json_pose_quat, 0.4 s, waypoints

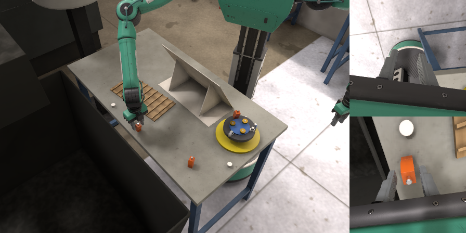R 620 -348 909, 0 1 -100, -91 42 1, 40. L 270 516 1007, 0 0 -100, 75 -66 0, 35. Base. Camera 1337 211 2023, -58 -29 -76, -44 90 -1
{"right": {"position": [0.620, -0.348, 0.909], "rotation": [0.004, -0.540, 0.842, 0.006], "gripper": 0.040}, "left": {"position": [0.270, 0.516, 1.007], "rotation": [0.001, -0.910, -0.414, 0.000], "gripper": 0.035}, "base": [0.000, 0.000, 0.000]}

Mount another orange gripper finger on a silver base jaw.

{"right": {"position": [0.620, -0.347, 0.900], "rotation": [0.006, -0.540, 0.842, 0.005]}, "left": {"position": [0.270, 0.517, 1.006]}, "base": [0.000, 0.000, 0.001]}
